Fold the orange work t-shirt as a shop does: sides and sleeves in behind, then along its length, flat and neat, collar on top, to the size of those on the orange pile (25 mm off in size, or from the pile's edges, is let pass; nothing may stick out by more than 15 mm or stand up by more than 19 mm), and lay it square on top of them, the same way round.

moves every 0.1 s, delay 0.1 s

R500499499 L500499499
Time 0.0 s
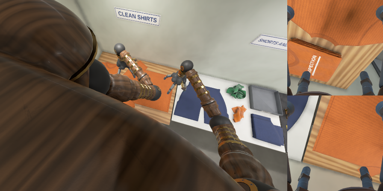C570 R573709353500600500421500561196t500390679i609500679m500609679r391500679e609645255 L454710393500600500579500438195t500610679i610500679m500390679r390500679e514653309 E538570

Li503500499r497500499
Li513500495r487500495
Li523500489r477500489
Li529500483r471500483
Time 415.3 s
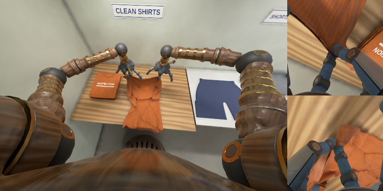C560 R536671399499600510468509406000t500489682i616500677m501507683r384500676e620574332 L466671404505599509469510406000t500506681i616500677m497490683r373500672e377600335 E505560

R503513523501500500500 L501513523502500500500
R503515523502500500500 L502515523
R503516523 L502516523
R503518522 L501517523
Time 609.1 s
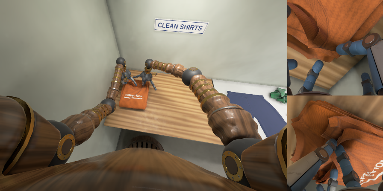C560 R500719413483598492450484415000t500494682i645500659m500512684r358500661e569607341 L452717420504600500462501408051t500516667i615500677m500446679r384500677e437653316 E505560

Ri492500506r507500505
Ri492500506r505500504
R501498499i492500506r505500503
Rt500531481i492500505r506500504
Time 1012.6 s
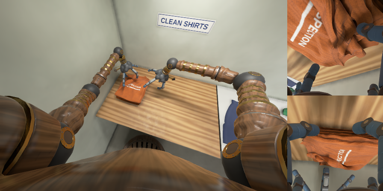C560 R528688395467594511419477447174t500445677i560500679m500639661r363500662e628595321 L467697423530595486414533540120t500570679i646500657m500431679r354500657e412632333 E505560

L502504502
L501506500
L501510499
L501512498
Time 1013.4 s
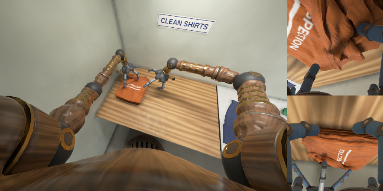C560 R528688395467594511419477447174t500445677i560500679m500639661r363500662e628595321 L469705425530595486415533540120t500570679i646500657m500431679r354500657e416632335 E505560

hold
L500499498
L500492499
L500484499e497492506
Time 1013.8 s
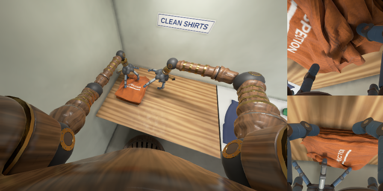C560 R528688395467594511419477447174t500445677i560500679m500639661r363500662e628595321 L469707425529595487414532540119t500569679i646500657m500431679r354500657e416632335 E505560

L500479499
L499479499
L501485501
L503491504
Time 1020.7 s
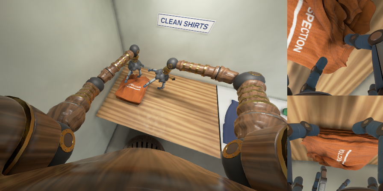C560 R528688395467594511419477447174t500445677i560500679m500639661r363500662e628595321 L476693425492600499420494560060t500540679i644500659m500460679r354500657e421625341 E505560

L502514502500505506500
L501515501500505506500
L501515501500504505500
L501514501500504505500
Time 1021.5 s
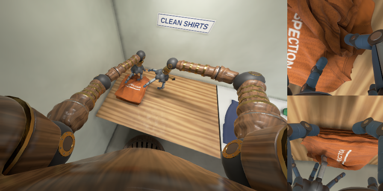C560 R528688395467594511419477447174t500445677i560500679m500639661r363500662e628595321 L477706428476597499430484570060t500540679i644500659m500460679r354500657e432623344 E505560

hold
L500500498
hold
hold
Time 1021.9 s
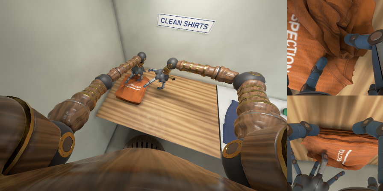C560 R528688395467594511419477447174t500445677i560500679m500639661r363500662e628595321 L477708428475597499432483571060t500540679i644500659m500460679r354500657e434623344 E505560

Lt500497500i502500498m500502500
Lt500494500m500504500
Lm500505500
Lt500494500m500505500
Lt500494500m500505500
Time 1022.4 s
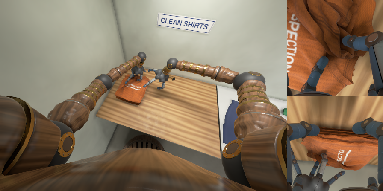C560 R528688395467594511419477447174t500445677i560500679m500639661r363500662e628595321 L477708428475597499432483571050t500534679i643500660m500464679r354500657e434623344 E505560

Lt500494500m500505500
Lt500494500m500505500
Lt500494500m500505500
Lt500494500m500505500
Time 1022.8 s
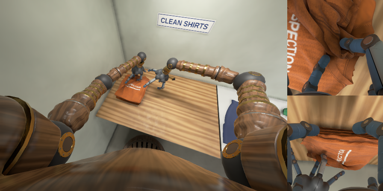C560 R528688395467594511419477447174t500445677i560500679m500639661r363500662e628595321 L477708428475597499432483571036t500526679i643500660m500470679r354500657e434623344 E505560

Lt500494500m500505500
Lt500494500m500505500
Lt500494500m500505500
Lt500494500m500505500
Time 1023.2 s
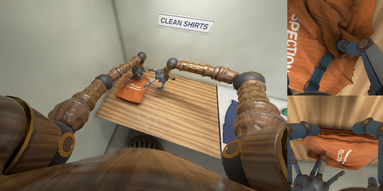C560 R528688395467594511419477447174t500445677i560500679m500639661r363500662e628595321 L477708428475597499432483571023t500518679i643500660m500476679r354500657e434623344 E505560

Lt500494500m500506500
Lt500494500m500506500
Lt500494499m500506499
Lt500493499m500506499
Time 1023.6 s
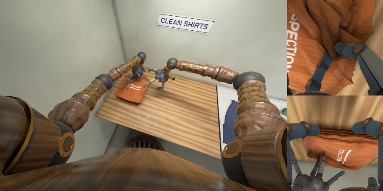C560 R528688395467594511419477447174t500445677i560500679m500639661r363500662e628595321 L477708428475597499432483571009t500511680i643500660m500482679r354500657e434623344 E505560

Lt500494500m500506500
Lt500494501m500505500
Lt500494500m500507499
Lm500509498
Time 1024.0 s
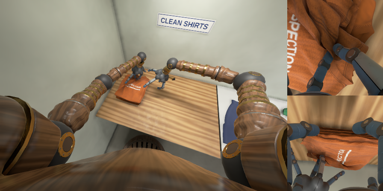C560 R528688395467594511419477447174t500445677i560500679m500639661r363500662e628595321 L477708428475597499432483571002t500506682i643500660m500485681r354500657e434623344 E505560

Lt500491496m500512494r501500501
Lt500481489i499500500m500525484r506500505
Lt500471483i496500504m500537474r507500506
Lt500469481i493500506m500541470r508500506
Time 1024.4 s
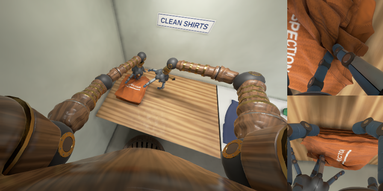C560 R528688395467594511419477447174t500445677i560500679m500639661r363500662e628595321 L477708428475597499432483571000t500505682i641500662m500485682r357500660e434623344 E505560

Li493500505r508500506
Lt500470481i493500505r508500506
Li493500505r508500505
Li493500505r508500505
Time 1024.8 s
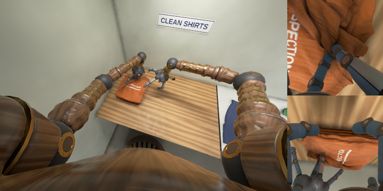C560 R528688395467594511419477447174t500445677i560500679m500639661r363500662e628595321 L477708428475597499432483571000t500504681i632500669m500485682r367500667e434623344 E505560

Li495500503r508500505
Li499500500r508500505
Lr509500505
hold
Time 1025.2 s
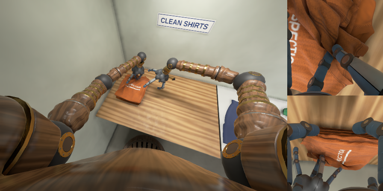C560 R528688395467594511419477447174t500445677i560500679m500639661r363500662e628595321 L477708428475597499432483571000t500504681i623500675m500485682r377500674e434623344 E505560

Lr505500502
Lr503500501
Lr503500501
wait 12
L498496499
L498493499500499499500
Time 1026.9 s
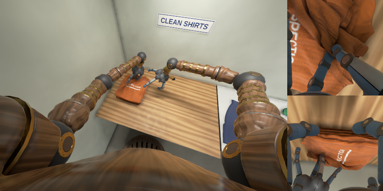C560 R528688395467594511419477447174t500445677i560500679m500639661r363500662e628595321 L477708428475597499432483571000t500504681i623500675m500485682r384500677e434623344 E505560

L498490499499498499500
L497488499499498498500
L496487500499498498500
L494487501499498498500
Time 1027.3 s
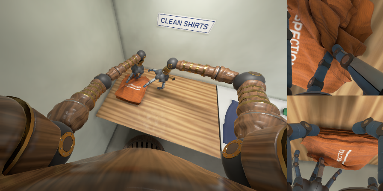C560 R528688395467594511419477447174t500445677i560500679m500639661r363500662e628595321 L476704428476597498430484570000t500504681i623500675m500485682r384500677e432622345 E505560

L493487502499498497500
L492488502499497497500
L491489502499497498500e498490505
L491490502499498498500
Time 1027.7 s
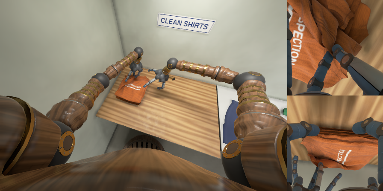C560 R528688395467594511419477447174t500445677i560500679m500639661r363500662e628595321 L474699429480598496427488567000t500504681i623500675m500485682r384500677e429621345 E505560

L491492502499498498500
L491494502499498498500
L492495502499498498500
L494497501
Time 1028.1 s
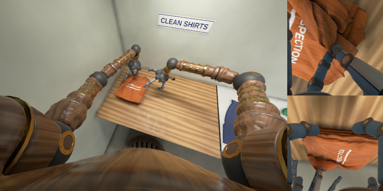C560 R528689395467594511419477447174t500445677i560500679m500639661r363500662e628595321 L470696430483598494425492565000t500504681i623500675m500485682r384500677e426619346 E505560

L497498499
hold
hold
hold
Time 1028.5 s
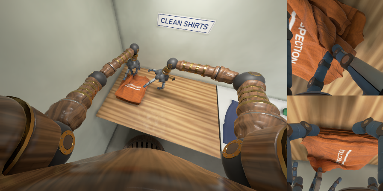C560 R528688395467594511419477447174t500445677i560500679m500639661r363500662e628595321 L469695431485599493424493565000t500504681i623500675m500485682r384500677e426618346 E505560

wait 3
L497498500500499500500
L495498501500499499500
L493497501500498499500
L491497501501498499500
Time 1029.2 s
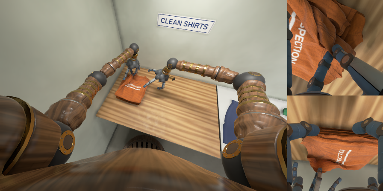C560 R528688395467594511419477447174t500445677i560500679m500639661r363500662e628595321 L468695432485599493423493564000t500504681i623500675m500485682r384500677e425618346 E505560

L490497503501498499500
L489497503501497498500
L489497503501496498500
L488499503501497498500
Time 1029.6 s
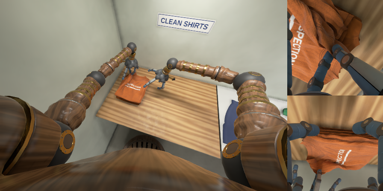C560 R528688395467594511419477447174t500445677i560500679m500639661r363500662e628595321 L464694433487599493421494561000t500504681i623500675m500485682r384500677e423618346 E505560

L488500504501497499500
L487501505501496499500
L487501505501496498500
L488502504501496498500
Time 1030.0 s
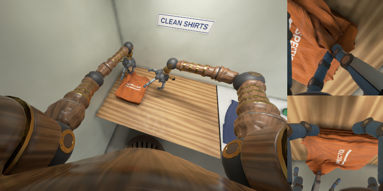C560 R528688395467594511419477447174t500445677i560500679m500639661r363500662e628595321 L459694436490599494418495556000t500504681i623500675m500485682r384500677e421618346 E505560

L489504504501496498500
L489505504501496498500
L490506504501497498500
L491506503501497499500
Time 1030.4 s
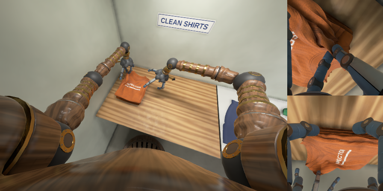C560 R528688395467594511419477447174t500445677i560500679m500639661r363500662e628595321 L454697438493600494414497551000t500504681i623500675m500485682r384500677e419618345 E505560

L491507503501497499500
L492507503501497499500
L494506502501497499500
L495505501501498499500
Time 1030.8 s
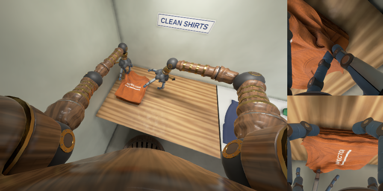C560 R528688395467594511419477447174t500445677i560500679m500639661r363500662e628595321 L451700441496600494412499547000t500504681i623500675m500485682r384500677e419618345 E505560

L495505501501498499500
L496503501
L498501500
hold
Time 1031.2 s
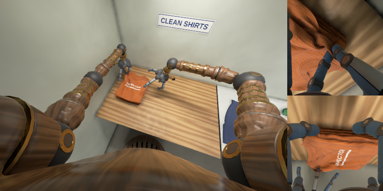C560 R528688395467594511419477447174t500445677i560500679m500639661r363500662e628595321 L449703442497600495411500545000t500504681i623500675m500485682r384500677e420618345 E505560

hold
hold
L499500498500499500500
L497501499
L496501499500499500500
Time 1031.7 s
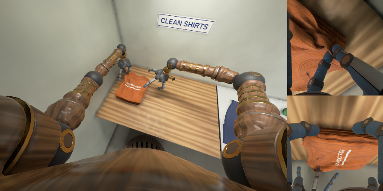C560 R528688395467594511419477447174t500445677i560500679m500639661r363500662e628595321 L448703442497600495410500544000t500504681i623500675m500485682r384500677e420618346 E505560

L496502499499499500500
L495504499499499500500
L496505499500498501500
L497506499500498501500
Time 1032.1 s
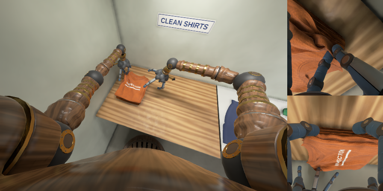C560 R528688395467594511419477447174t500445677i560500679m500639661r363500662e628595321 L447705442497600494410500543000t500504681i623500675m500485682r384500677e421617346 E505560

L498507498
L498507497499499500500
L499507497499498501500
L500505497
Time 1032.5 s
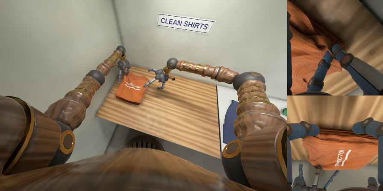C560 R528688395467594511419477447174t500445677i560500679m500639661r363500662e628595321 L446708442497600493409500541000t500504681i623500675m500485682r384500677e424616347 E505560

L500504497
L500501497500500500500
hold
hold
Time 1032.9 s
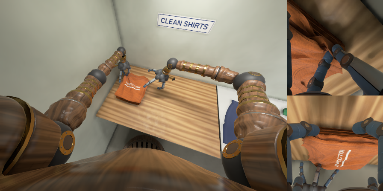C560 R528688395467594511419477447174t500445677i560500679m500639661r363500662e628595321 L446711442496600492408500540000t500504681i623500675m500485682r384500677e426616348 E505560

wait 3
L499499497
hold
hold
L500498497
hold
hold
L499499498t500473483i510500494m500539472r498500499
L498498498t500486491i508500495m500525483r487500493
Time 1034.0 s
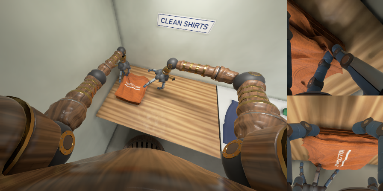C560 R528688395467594511419477447174t500445677i560500679m500639661r363500662e628595321 L446711442496600492408500540000t500504681i623500675m500485682r384500677e425616347 E505560

L497498499t500504497i515500490m500506494r477500487
L497498499t500510498i518500486m500497497r473500482
L497498499t500514498m500496498r483500487
L497498498t500513499m500495500r491500493
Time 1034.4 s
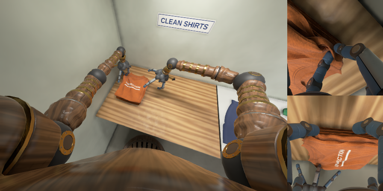C560 R528688395467594511419477447174t500445677i560500679m500639661r363500662e628595321 L445710443496600492408500540007t500512679i638500664m500485678r359500662e426615348 E505560

Lt500505499
Lt500499500i504500496m500500501
hold
Li504500496m500501500
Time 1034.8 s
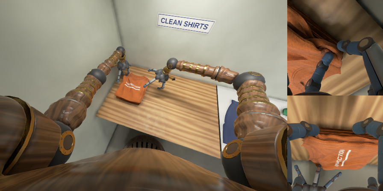C560 R528688395467594511419477447174t500445677i560500679m500639661r363500662e628595321 L444710443496600492408500540018t500519679i643500660m500481679r354500657e426615348 E505560

Li503500497
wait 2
L500495498i503500497
L500491498
L500487498i503500497
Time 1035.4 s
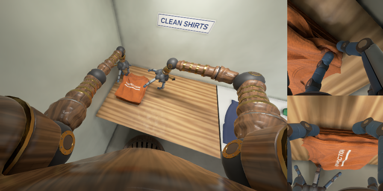C560 R528688395467594511419477447174t500445677i560500679m500639661r363500662e628595321 L444709443496600492408500540016t500518679i641500662m500482679r354500657e425615348 E505560

L501485497i503500497
L501483498i503500497
L501483498i503500497
L501483498i503500497
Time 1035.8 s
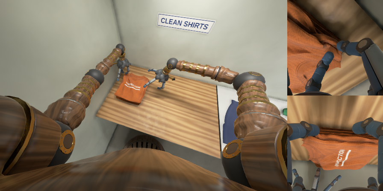C560 R528688395467594511419477447174t500445677i560500679m500639661r363500662e628595321 L445703443496600492408499540016t500518679i639500664m500482679r354500657e422615347 E505560

L501484498i503500497
L501487498
L501491498i505500496
L500495498i506500495
